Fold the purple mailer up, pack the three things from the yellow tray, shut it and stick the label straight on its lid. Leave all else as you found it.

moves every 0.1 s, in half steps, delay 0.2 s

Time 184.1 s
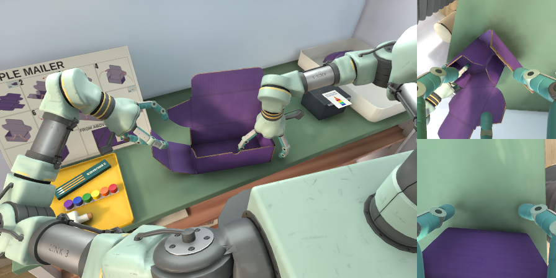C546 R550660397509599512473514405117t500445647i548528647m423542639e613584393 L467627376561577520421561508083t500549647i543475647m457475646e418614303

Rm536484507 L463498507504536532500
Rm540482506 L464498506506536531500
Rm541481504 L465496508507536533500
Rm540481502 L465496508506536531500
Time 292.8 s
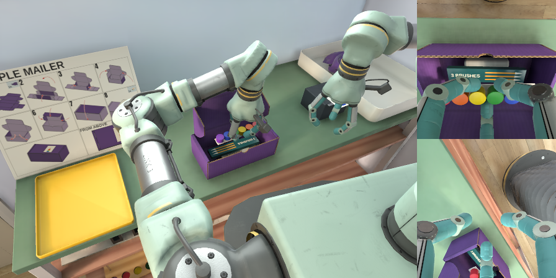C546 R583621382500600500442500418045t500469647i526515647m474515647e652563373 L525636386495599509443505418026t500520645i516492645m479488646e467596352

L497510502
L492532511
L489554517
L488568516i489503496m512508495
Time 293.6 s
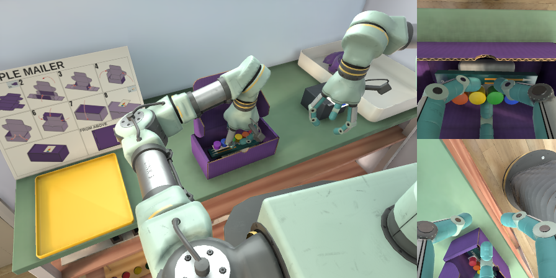C546 R583621382500600500442500418045t500469647i526515647m474515647e652563373 L523647389495599509443504418026t500520645i516492645m479488646e466603351

L499512498t500496498i495501498m507504497
Lt500501500i499500500m501500500
Lt500502500i501499500m499499500
Lt500503500i503498500m498499500
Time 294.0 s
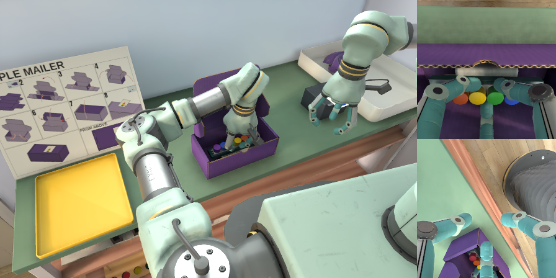C546 R583621382500600500442500418045t500469647i526515647m474515647e652563373 L523651389495599509443505418026t500520645i517492645m478488647e467606350

Lt500504500i504498500m497498499
Lt500507501i507495501m496497500
Lt500507501i507495501m497498500
Lt500507502i507494502m499500501
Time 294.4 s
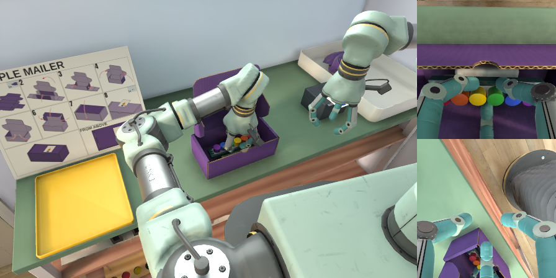C546 R583621382500600500442500418045t500469647i526515647m474515647e652563373 L523651389495599509443505418034t500524645i520490645m475486646e467607350

Lt500505501i506494502
Lt500501500i506495502m501500500
Li506495502
Lt500499500
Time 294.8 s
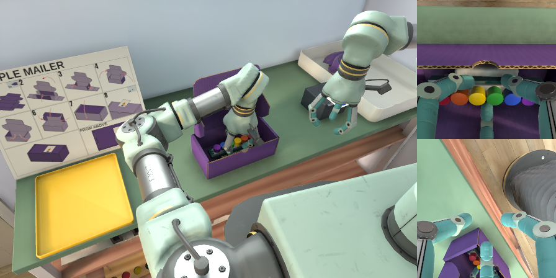C546 R583621382500600500442500418045t500469647i526515647m474515647e652563373 L523651389495599509443505418044t500531647i524486646m474485647e466607350

Li505497502
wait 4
Li503499501
Li502500501
hold
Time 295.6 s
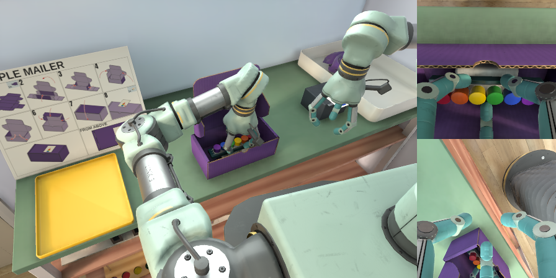C546 R583621382500600500442500418045t500469647i526515647m474515647e652563373 L523651389495599509443505418045t500530647i527483647m474485647e466607350

hold
Li502500501
Li502501501
Li501501501
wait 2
L501464493i501501501
L503430489m499500500
L506410485
L509418475i499500499
L517442447
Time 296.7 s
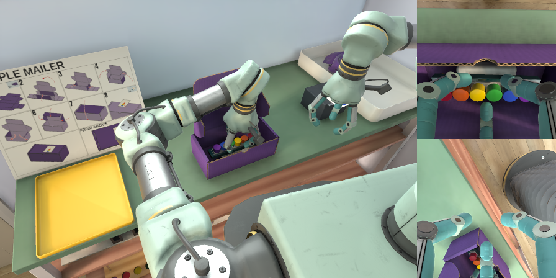C546 R583621382500600500442500418045t500469647i526515647m474515647e652563373 L524645389495599509443505418045t500530647i528485648m474485647e466601351

L524460416
L520476391500502500500
L508484383500504500500
L489488406497516499500e480512488
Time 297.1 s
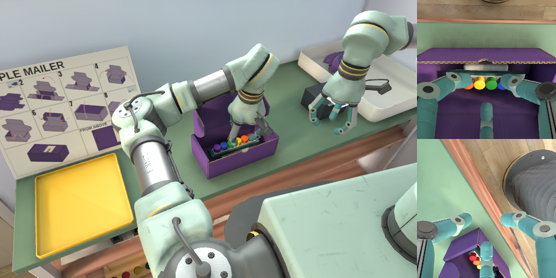C546 R583621382500600500442500418045t500469647i526515647m474515647e652563373 L526636382495599509443505418045t500530647i527485647m474485647e466596352

L474490432496530500500
L458492457494542501500
L448492465494546501500
L438490466494548501500
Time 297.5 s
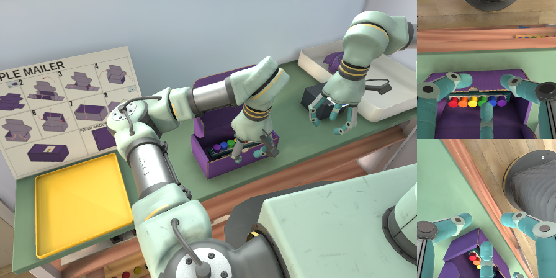C546 R583621382500600500442500418045t500469647i526515647m474515647e652563373 L526634366496599509437505422045t500530647i527485647m474485647e463597350

L433488466493548499500
L430488465496548500500
L430490465496548500500
L430490465496548500500
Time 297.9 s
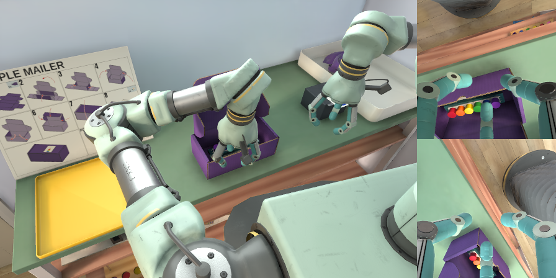C546 R583621382500600500442500418045t500469647i526515647m474515647e652563373 L517632360497600507418502442045t500530647i527485647m474485647e453596345

L431490467494548501500
L431490467494546501500
L431490467494546501500
L431490467494546501500
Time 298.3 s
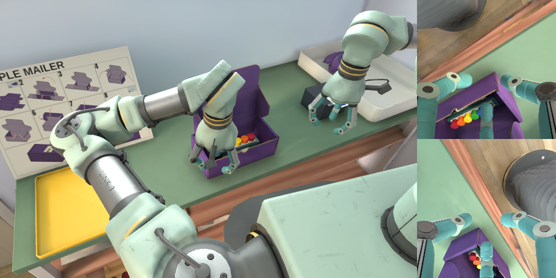C546 R583621382500600500442500418045t500469647i526515647m474515647e652563373 L506631355499600505406501467045t500530647i527485647m474485647e441593336

L434488468494546501500
L442490470496542500500
L454490475496534500500
L471494484
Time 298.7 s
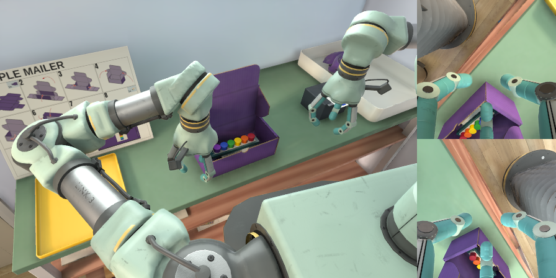C546 R583621382500600500442500418045t500469647i526515647m474515647e652563373 L494630350499600501400499493045t500530647i527485647m473485647e431589326

hold
L496498497500502500500
hold
hold
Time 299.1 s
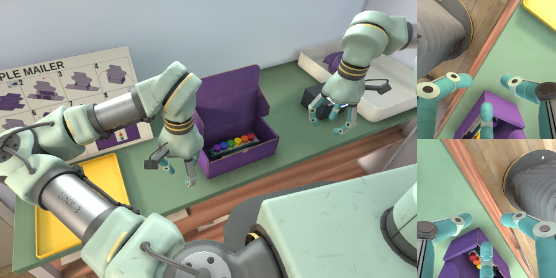C546 R583621382500600500442500418045t500469647i526515647m474515647e652563373 L488629347500600500400500508045t500530647i527485647m473485647e426587319

hold
hold
hold
L503498498
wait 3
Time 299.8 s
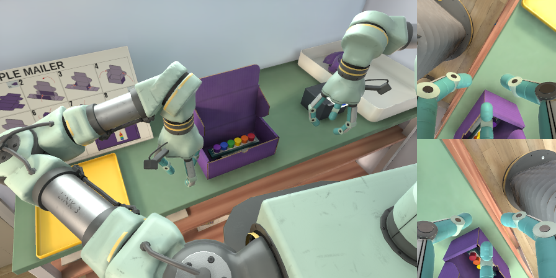C546 R583621382500600500442500418045t500469647i526515647m474515647e652563373 L488629347500600500400500508045t500530647i527485647m473485647e426587319

hold
B500496504
B499484516
L502498499 B499468532
B499454545
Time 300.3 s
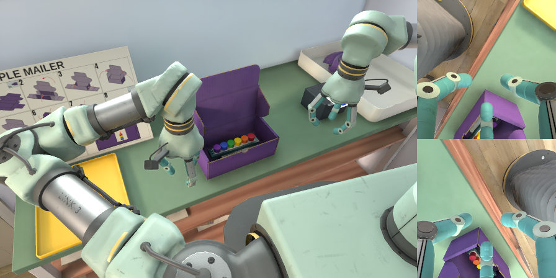C546 R582621382500600500443500418045t500469647i526515647m474515647e652563373 L488629346500600500400500508045t500530647i527485647m473485647e427587319

B500449549
B500452546
B500464535
L488502495 B499481519
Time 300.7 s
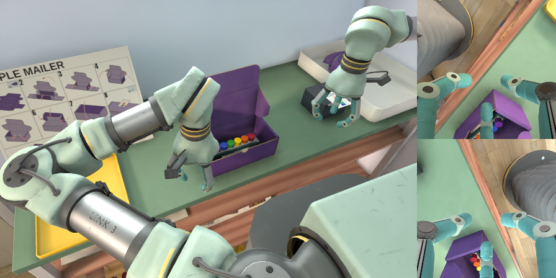C546 R587621389500600500453500412045t500469647i526515647m474515647e657563387 L498629343499600500400499496045t500530647i527485647m473485647e438587310

hold
hold
hold
hold
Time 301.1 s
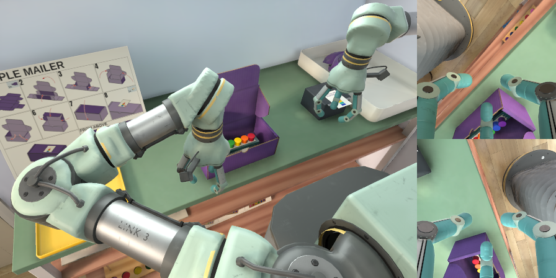C546 R587621392500600500457500409045t500469647i526515647m474515647e657562396 L500629341500600500400500491045t500530647i527485647m473485647e444587302

hold
hold
hold
hold
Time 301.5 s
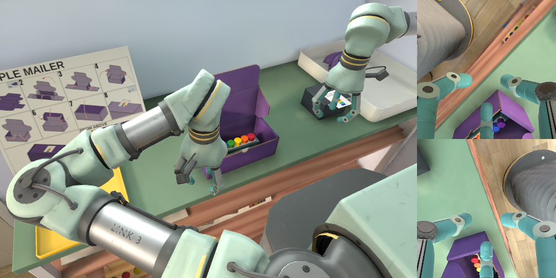C546 R588621392500600500457500410045t500469647i526515647m474515647e658563396 L501629341500600500400499491045t500530647i527485647m473485647e445587304

hold
hold
hold
hold
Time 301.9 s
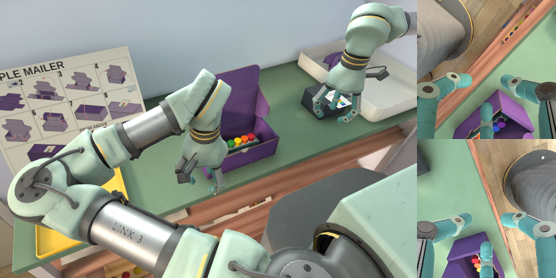C546 R588621392500600500457500410045t500469647i526515647m474515647e658563396 L501629341500600500400500491045t500530647i527485647m473485647e445587304

Lt500503501i502499501m498499501
Lt500520503i516490503m484490503
Lt500548499i540476499m459476499
Lt500561489i558466486m442466486
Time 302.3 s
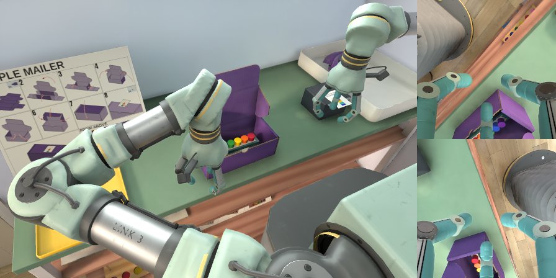C546 R588621392500600500457500410045t500469647i526515647m474515647e658563396 L501629341500600500400500491055t500536648i531482648m469482648e445587304

Lt500555479i552470479m448470479
Lt500533481i532482481m468482481
Lt500515488
Lt500507494
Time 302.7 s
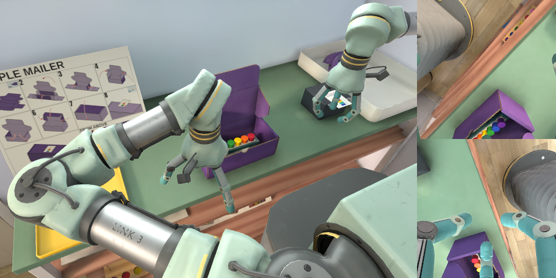C546 R588621392500600500457500410045t500469647i526515647m474515647e658563396 L501629341500600500400500491142t500602634i591447633m409447633e445587304

Lt500506494
Lt500501498
R499496498 L499498498t500497502i497502502m503502502
R484486495501502502500 L482500505502496495500t500488510i489506508m511506508
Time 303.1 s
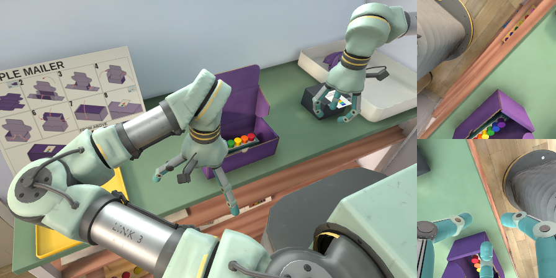C546 R588621392500600500457500410045t500469647i526515647m474515647e658563396 L501629341500600500400500491142t500609627i595445629m404445629e445587304

R464474493502502503500 L461502512503490489500i489506508
R436456487505504504500 L428508524505484481500t500488509i490506507m510506507
R413444484506506506500 L404512533508478477500t500488508i492505506m508505506
R400434480506506506500 L390518540508474473500t500494504i495503504
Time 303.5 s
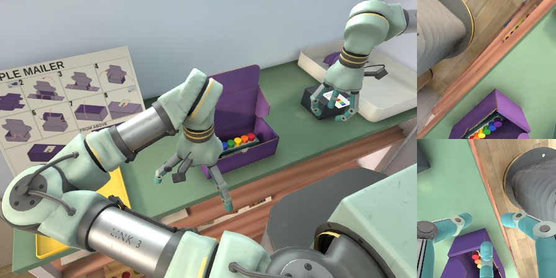C546 R583618391499600501456500410045t500469647i526515647m474515647e653561397 L496630343505600501401505487142t500597637i584451637m415451637e442589298

R395432480507506508500 L393522546510472472500t500496502i496502503m505502503
R395432483507506508500 L424532561509472470500t500498501i496502503m504502503
R396436489505506509500 L464542579511472471500t500497501i494504503m507504503
R394440502505506509500 L503556592508474473500t500501500i499501501m501501501
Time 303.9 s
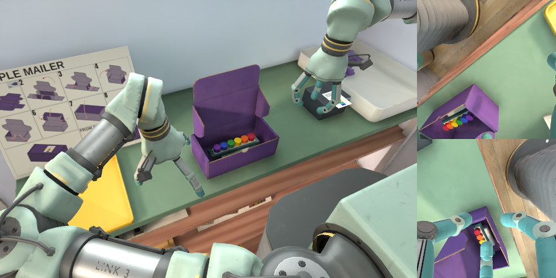C546 R566607389495600504453502412045t500469647i526515647m474515647e638554398 L479633351521598507406522472142t500589642i578455641m422455641e439594285

R394448515505506509500 L522566593507476476500t500496502i492504504m507504504
R394456531508508510500 L522582581505484484500t500486505i480511507m519511507
R394462543508508510500 L516592566t500499501i499501501m501500501
R394470552508508510500 L522574547t500505498i508496497m493496497
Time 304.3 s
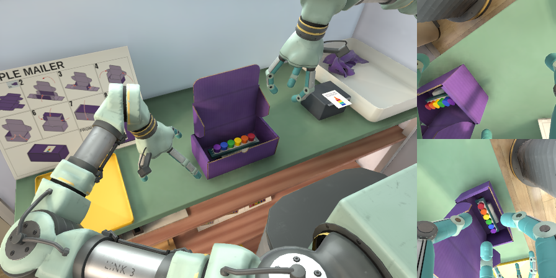C546 R550599390492599507450502413045t500469647i526515647m474515647e625549397 L480642365532594514414535462142t500586644i572458645m427458645e441602290

R396474555508506510500 L533542534503498501500
R398476559508506510500 L543514524
R400476558508506510500 L548502521
R412478551507506508500 L544498517
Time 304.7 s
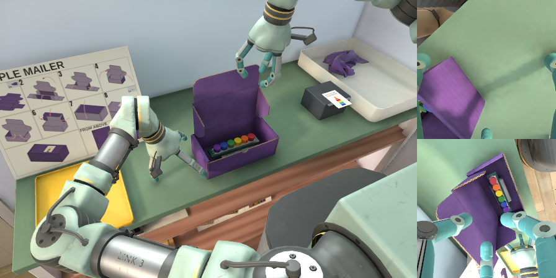C546 R529594400487598512446503416045t500469647i526515647m474515647e607546393 L484654374534593516416538460142t500588643i576457644m425457644e446611297

R429482541506504506500 L537498514t500493503i496502502m502501502
R457488526 L523496508t500491504i495503503m509505503
L515494506t500490504i499500501m511506503
R497496504 L510492501t500491502i500499500m500499500
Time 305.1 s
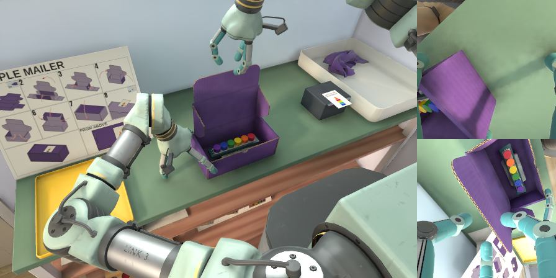C546 R515591408484598515444503417045t500469647i526515647m474515647e594546389 L490654376534593516416537460142t500584645i575458645m427458645e448612301

L507492501m496497499
L504492500t500496500
Lt500504500i489505504m513507504
L503494498t500494503i476512507m527515506
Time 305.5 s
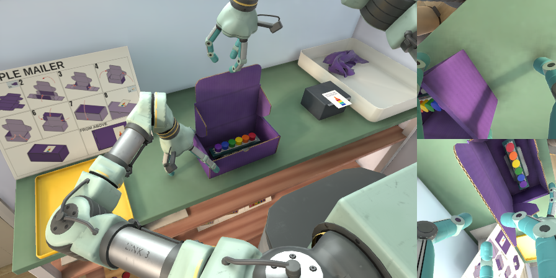C546 R515591408484597515444503417045t500469647i526515647m474515647e593546389 L491653377534593516416538460142t500575647i575458644m426458645e448612302

L504494500t500482505i463520508m539523505
Lt500477504i460521505m541522502
Lt500483502
Lm539515501
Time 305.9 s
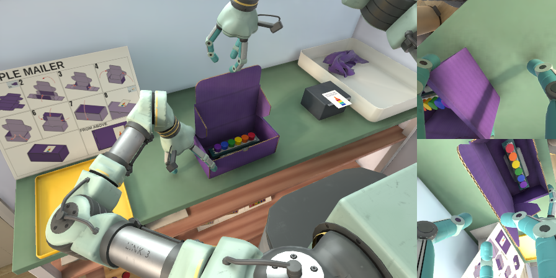C546 R515591408484597515444503417045t500469647i526515647m474515647e593546389 L492652377534592517416538461120t500560651i567469648m435471648e448611302

L499504498m539513501
Lt500504500i470508504m534509502
Lt500523495i499492498m498493498
Lt500521495i498490498m498492498
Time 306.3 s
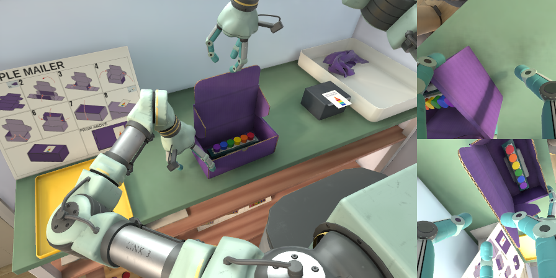C546 R515591408484597515444503417045t500469647i526515647m474515647e593546389 L492652377534592517416538461113t500552652i566472648m435473648e449611302

Li497490498m499491498
Lt500504498i496494499m502493499
Li496496499m505493499
Li496497500m506494500
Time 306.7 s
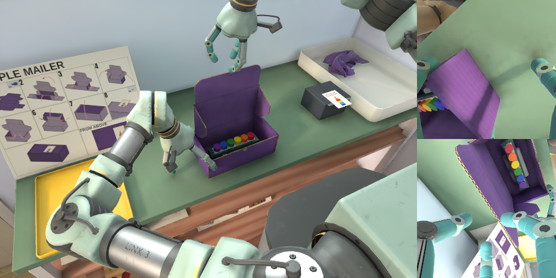C546 R514591408484598515444503417045t500469647i526515647m474515647e593546389 L491653377534593516416538461135t500573647i566462646m432464645e449612302

L503494498i496499501m506496501
L506494499i495501502m506498502
R505496497 Lm507500502
L506494499i494503502m508501502
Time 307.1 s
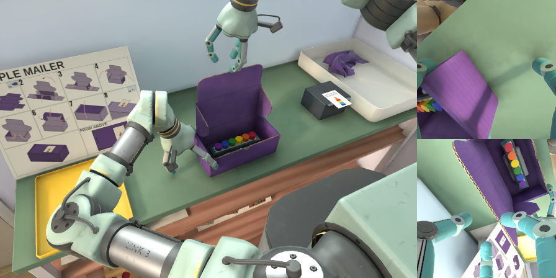C546 R515591408484597515444503417045t500469647i526515647m474515647e593546389 L491653377534593516416538460137t500574647i566459645m433459645e449612302

Li493503502m508502502
Li493503503m508502503
Li492504503m509502503
Lm509502503
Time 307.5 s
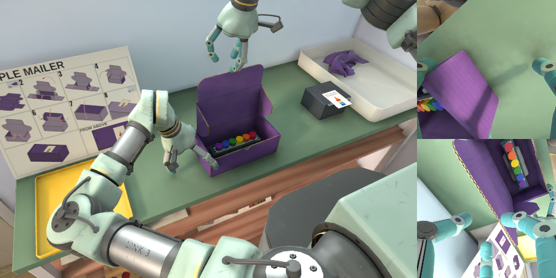C546 R515590408484597515444503417045t500469647i526515647m474515647e593546389 L492653377534593516416538460136t500574647i566461645m434460645e449612303

Li491503503m509502503
Li491503503m510502503
R503502498 Li490503503m510502503
R505510497 Lm511502502
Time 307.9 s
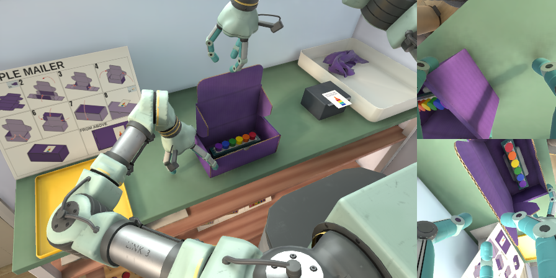C546 R515590408484597515444503417045t500469647i526515647m474515647e593546389 L492652377534593516416538460135t500574647i566463646m434462646e449612303

R508524498 Li489502503m511502502
R512538498499500503500
R513546499499498503500 Li488502503m512502502
R513544499
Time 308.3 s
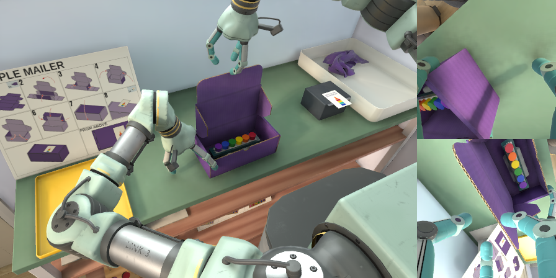C546 R515593408484597515444503417045t500469647i526515647m474515647e594547389 L492653377534593516416538460134t500574647i566463646m434463646e449612303

R512536498t500506500i495497500m505497500
Rt500504500i498499500m502498500 Li487502503m513501503
Rt500506498i493496498m507496498
R505500497t500505500i496498500m504498500 Li486502503
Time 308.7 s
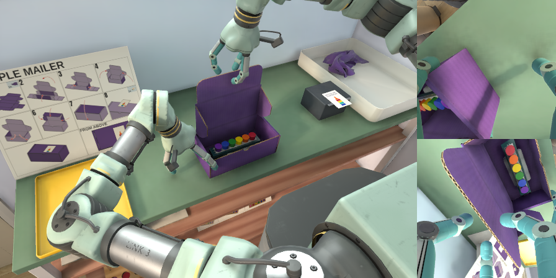C546 R517601408482597515445503417038t500473647i524514647m476514647e597552393 L492653377534593516416538460133t500574647i566463646m435463646e449612302

R504498495503500501500t500511500i490494500m510495500 Li486502502m514501502
Rt500510501i491495501m508495501
R504496495t500504498i493496497m506496497 Li486501502
R505496497t500501500i499499500m501499500 Lm515501503
